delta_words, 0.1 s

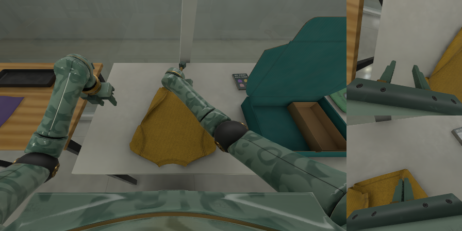R 61 521 502, 29 79 54, 96 -24 -16, 3. L -282 454 356, -1 98 21, 100 0 0, 45. Base. Head 0 57. Camera 565, 0 84 54, 100 0 0

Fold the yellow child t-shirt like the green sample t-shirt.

R left 14 down 13 near 2 cw 1 tipright 2 close 2 L right 0 B500500500 E500499
